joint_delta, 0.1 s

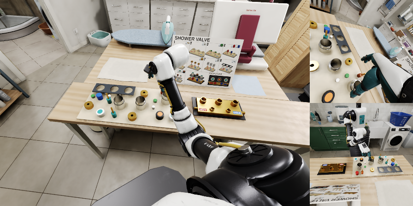R joints 28 16 117 16 -105 6, 505 -295 181, -1 -2 -100, 100 1 -1, 96, tips 15 -12 123, 24 105 124, 6 106 125, -10 40 66, -21 39 59. Torso joints 335. Base. Camera 81 -41 630, 54 -32 -78, -48 -88 2

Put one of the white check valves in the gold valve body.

R490473511473501504500t500500500i499500500m500500500r500500499l499500501 B500500500
